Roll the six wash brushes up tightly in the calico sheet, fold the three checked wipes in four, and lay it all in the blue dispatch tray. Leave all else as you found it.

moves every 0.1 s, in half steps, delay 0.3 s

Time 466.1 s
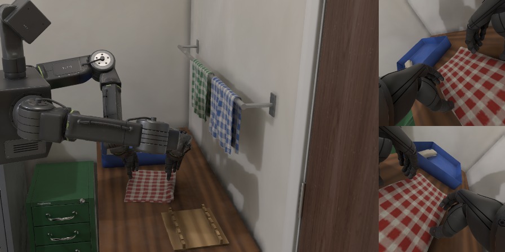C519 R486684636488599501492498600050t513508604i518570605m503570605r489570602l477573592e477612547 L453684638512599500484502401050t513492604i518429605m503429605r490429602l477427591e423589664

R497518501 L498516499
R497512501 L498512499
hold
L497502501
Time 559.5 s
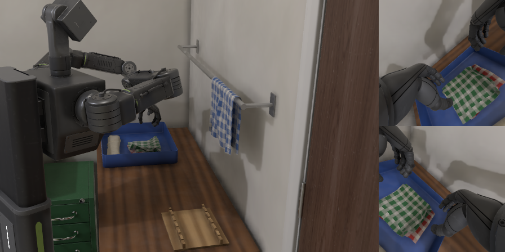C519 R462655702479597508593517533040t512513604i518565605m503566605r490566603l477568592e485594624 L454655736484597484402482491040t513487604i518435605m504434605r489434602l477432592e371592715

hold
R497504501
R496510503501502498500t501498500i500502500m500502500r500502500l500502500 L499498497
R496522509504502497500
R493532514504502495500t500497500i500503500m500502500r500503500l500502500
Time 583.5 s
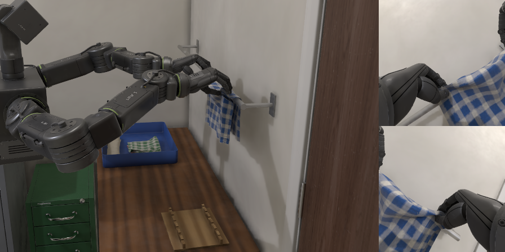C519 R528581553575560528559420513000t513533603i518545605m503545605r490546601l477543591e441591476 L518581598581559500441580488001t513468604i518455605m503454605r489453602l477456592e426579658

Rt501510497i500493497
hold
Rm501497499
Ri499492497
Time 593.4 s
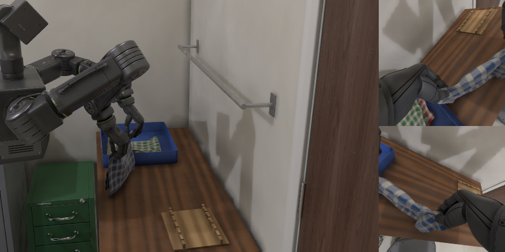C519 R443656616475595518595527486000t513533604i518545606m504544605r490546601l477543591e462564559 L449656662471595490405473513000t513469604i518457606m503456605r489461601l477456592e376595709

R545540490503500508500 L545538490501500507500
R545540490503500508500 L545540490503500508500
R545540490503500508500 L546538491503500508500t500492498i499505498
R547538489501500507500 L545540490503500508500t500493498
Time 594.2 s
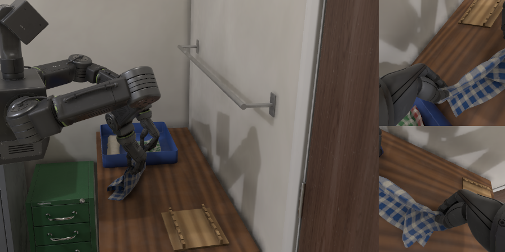C519 R457669614467592519592536487000t513533604i518545606m504544605r490546601l477543591e470579549 L463669660463592491408464513000t513469604i517457606m503456605r489461601l477456592e394600702

R542534491 L542534491501500507500t501489496i499507497
R542534491502500505500 L542534491501500507500t501488496i499508497m500503499
R542534491502500505500 L542534491502500505500t501487496
R542532491501500507500 L541532493502500505500t501489496i499508497
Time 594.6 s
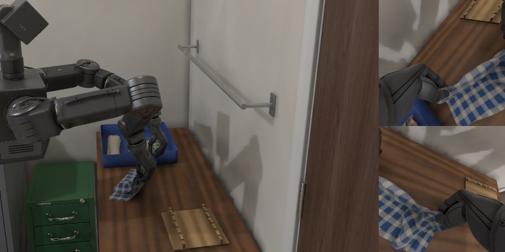C519 R464675613463591519591540487000t513533604i518545606m504544605r490546601l477543591e472584546 L471675659459591492409460513000t513469605i518457606m503457605r489461601l477456592e402604696

R541532493501500507500e505540485 L541532493502500505500t501488496
R541532493501500507500e505548480 L541532493502500505500t501487496i499509497
R541532493502500505500e504550482 L539532492502500505500
R539530492502502505500e503538490 L539530492502500505500m501503499
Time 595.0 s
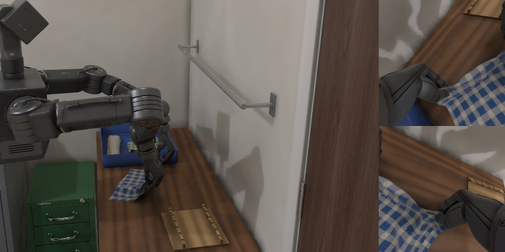C519 R471681612459589520589544488000t513533604i518545606m504544605r490546601l477543591e474591542 L478681658455589492411456513000t513468605i518456606m503457605r489461601l477456592e410608689

R537526493502500505500 L535526492502500505500t501486495i499510496m501504498
R534522494 L534522494
R529518494501500503500 L527518495501500503500
R525514494 L522512495
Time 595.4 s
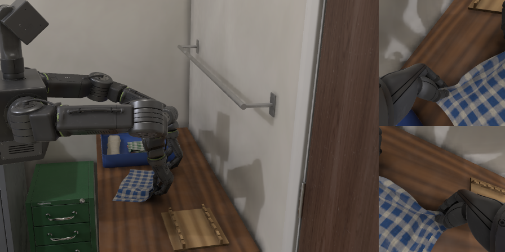C519 R478686611455587520587547488000t513533604i518545606m504544605r490546601l477543591e474598539 L485686657451587493413452513000t513468605i518456606m503457605r489461601l477456592e416613680

R517508497 L515508496502500501500
R510506498 L510504498502500501500t501490497i499508497m500503499
R504502500500500500500 L504502497t501493498i500506498m500502500
hold
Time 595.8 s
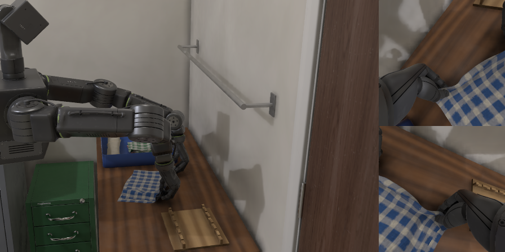C519 R484690610454586521586549488000t513533604i518545606m504544605r490546601l477543591e474601539 L490690657449586493414450513000t513468605i518456606m504457605r489461601l477456592e422617671

hold
R498498499
hold
hold
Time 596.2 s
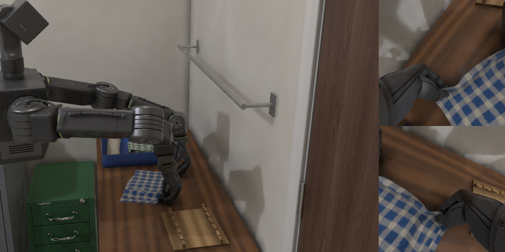C519 R485691610453586521586550488000t513533604i518545606m504544605r490546601l477543591e474602539 L492691656449586493414450512000t513469605i518457606m503457606r489461601l477456592e423619667

hold
hold
R497498501 L495498502
hold
hold
R497498501
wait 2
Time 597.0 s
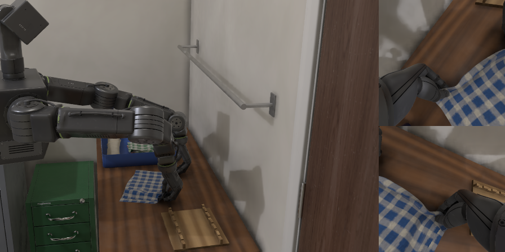C519 R485691610453586521586550488000t513533604i518545606m504544605r490546601l477543591e474602539 L492691656449586493414450512000t513469605i519457606m503457606r489461601l477456592e423619667

R497498501501500503500
L496498500499500502500
R500498500t500507497i499495498m500499499r500501500l500502500 Lt500495498i499503499m500501499r500497501l500499500
R501500498499502497500t500501499i499500499m500502500r500502501l499505500 L498498499499500497500t500497499i499500499m500499499r500495501l500497500
R503500499497502492500t499496500i499505499m500506500r500504501l499507500 L500498500498500490500t500502500i499491501m500493500r500490501l500493500
R503500499497500483500t499497501i500504500m500504500r500502501 L503496499497500483500t500499500i500497499m500496500r500494500l500496500
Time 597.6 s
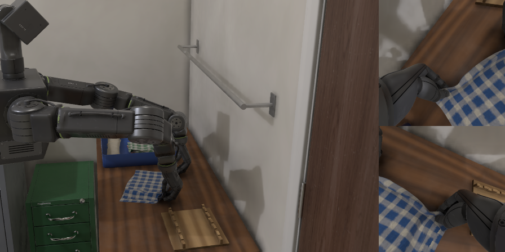C519 R485690610452585521586550488000t513533604i518545606m504544605r490546601l477543591e474602539 L492691657449586493414450512000t513469605i519457606m503457606r489461601l477456592e423619667

R504498500496500476500t499494501i500507500m500506500r500504500l500506500 L503496499496500476500t500505500i500493499m500493500r500492500l500493500
R504498500497500470500i500504500 L503496499497500470500t500502500i500499499m500498500r500498500l500498500
R507498499496500467500t500496500i500504500m500504500r500504500l500504500 L504498497496500467500t500505500i500495500m500495500r500495500l500495500e471492551
R507498499494500466500e501508512 L505498498495500464500t500502500i500498500m500498500r500498500l500498500
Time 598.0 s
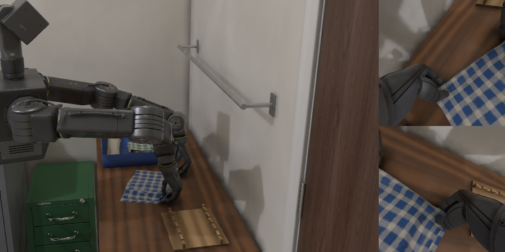C519 R486691610456587521587547487005t513531604i518548605m504548605r490550602l476550591e474601540 L492691656452587493413453513005t513469605i518452606m503452605r489453602l477451592e422618669

R510498498494500466500t500496500i500504500m500503500r500504500l500504500 L508498497494500466500t500505500i500495500m500495500r500495500l500495500
R512500497496500467500i500502500 L510498498494500466500t500502500i500498500m500498500r500498500l500498500
R514500498496500467500t500496500i500504500m500504500r500504500l500504500 L512498497493500468500t500505500i500495500m500495500r500495500l500495500
R514498498496500467500r500502500 L513498495493500468500t500502500i500498500m500498500r500498500l500498500
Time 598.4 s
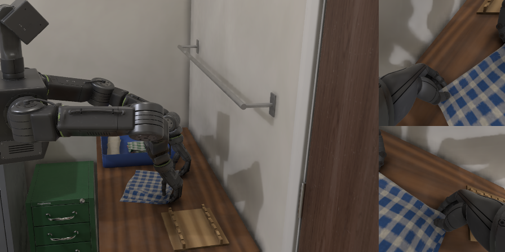C519 R488691610471594518594531487015t512526604i518553605m504553605r490554602l477555591e474600542 L494691656468594491406469514013t513473605i518448605m503448605r489448602l477446592e417617678

R512494497496500471500t501496500i500504500m500504500r500504500l500504500 L513494495494500471500t500506500i500495500m500495500r500495500l500495500
R511488496496500476500r500502500l500502500 L512488497496498476500t500502500i500498500m500499500r500498500l500498500
R508478497t500495500i500504500m500504500r500504500l500504500 L508478497t500506500i500495500m500495500r500495500l500495500
R504468497499500493500t500497500i500502500m500502500r500502500 L501468498t500502500i500498500m500498500r500498500l500498500e499480506
